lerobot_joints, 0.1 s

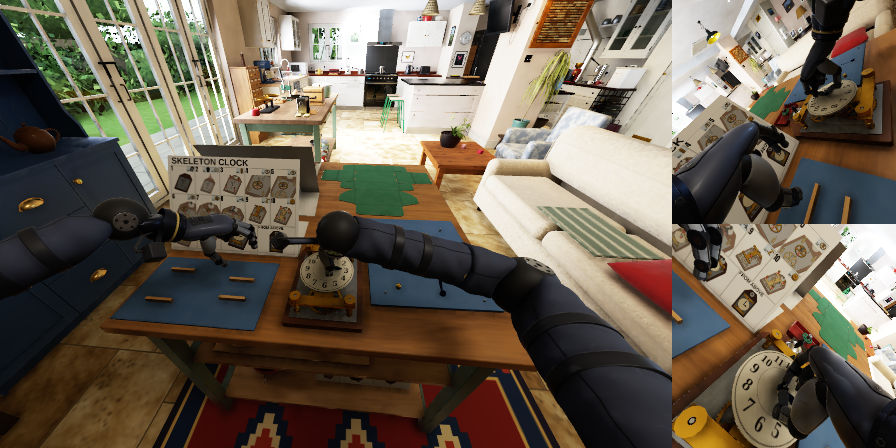R joints 76 13 -76 103 43 -94 73, 525 50 84, 0 -1 -100, 99 15 0, 3, tips 18 34 106, 18 58 108, 6 45 62, -10 43 56, -22 42 51. L joints 81 78 -79 112 104 -42 -19, 519 270 129, 18 -19 -97, -67 70 -26, 60, tips 15 -9 124, 24 -84 125, 6 -84 125, -10 -40 66, -22 -39 59. Torso joints 579. Base. Camera 137 6 512, 80 5 -60, 6 -100 0
{"right_j1.pos": 76.2, "right_j2.pos": 13.1, "right_j3.pos": -76.2, "right_j4.pos": 102.9, "right_j5.pos": 42.8, "right_j6.pos": -93.7, "right_j7.pos": 72.6, "right_grip.pos": 3, "right_thumb_x.pos": 17.9, "right_thumb_y.pos": 34.0, "right_thumb_z.pos": 105.7, "right_index_x.pos": 18.2, "right_index_y.pos": 58.5, "right_index_z.pos": 107.9, "right_middle_x.pos": 6.5, "right_middle_y.pos": 45.3, "right_middle_z.pos": 62.3, "right_ring_x.pos": -10.1, "right_ring_y.pos": 43.3, "right_ring_z.pos": 55.9, "right_little_x.pos": -21.8, "right_little_y.pos": 41.6, "right_little_z.pos": 51.2, "left_j1.pos": 81.2, "left_j2.pos": 78.3, "left_j3.pos": -79.4, "left_j4.pos": 112.0, "left_j5.pos": 104.3, "left_j6.pos": -42.3, "left_j7.pos": -19.2, "left_grip.pos": 62, "left_thumb_x.pos": 15.0, "left_thumb_y.pos": -9.5, "left_thumb_z.pos": 124.3, "left_index_x.pos": 23.8, "left_index_y.pos": -84.3, "left_index_z.pos": 125.3, "left_middle_x.pos": 6.2, "left_middle_y.pos": -84.4, "left_middle_z.pos": 125.3, "left_ring_x.pos": -9.8, "left_ring_y.pos": -39.9, "left_ring_z.pos": 65.8, "left_little_x.pos": -21.5, "left_little_y.pos": -39.3, "left_little_z.pos": 59.5, "t1.pos": 578.7, "forward.pos": 0.0, "left.pos": 0.0, "turn_left.pos": 0.0}

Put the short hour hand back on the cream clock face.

{"right_j1.pos": 75.2, "right_j2.pos": 14.6, "right_j3.pos": -76.4, "right_j4.pos": 103.6, "right_j5.pos": 43.0, "right_j6.pos": -90.1, "right_j7.pos": 69.3, "right_grip.pos": 0, "right_thumb_x.pos": 17.9, "right_thumb_y.pos": 39.1, "right_thumb_z.pos": 103.5, "right_index_x.pos": 19.4, "right_index_y.pos": 51.4, "right_index_z.pos": 104.3, "right_middle_x.pos": 6.5, "right_middle_y.pos": 44.5, "right_middle_z.pos": 62.9, "right_ring_x.pos": -10.4, "right_ring_y.pos": 42.7, "right_ring_z.pos": 56.0, "right_little_x.pos": -21.2, "right_little_y.pos": 40.7, "right_little_z.pos": 52.0, "left_j1.pos": 81.2, "left_j2.pos": 78.3, "left_j3.pos": -79.4, "left_j4.pos": 112.1, "left_j5.pos": 104.2, "left_j6.pos": -42.3, "left_j7.pos": -19.2, "left_grip.pos": 62, "left_thumb_x.pos": 15.0, "left_thumb_y.pos": -9.2, "left_thumb_z.pos": 124.2, "left_index_x.pos": 23.8, "left_index_y.pos": -84.6, "left_index_z.pos": 125.3, "left_middle_x.pos": 6.2, "left_middle_y.pos": -84.7, "left_middle_z.pos": 125.3, "left_ring_x.pos": -9.8, "left_ring_y.pos": -40.5, "left_ring_z.pos": 65.2, "left_little_x.pos": -21.3, "left_little_y.pos": -39.3, "left_little_z.pos": 59.5, "t1.pos": 578.6, "forward.pos": 0.0, "left.pos": 0.0, "turn_left.pos": 0.0}
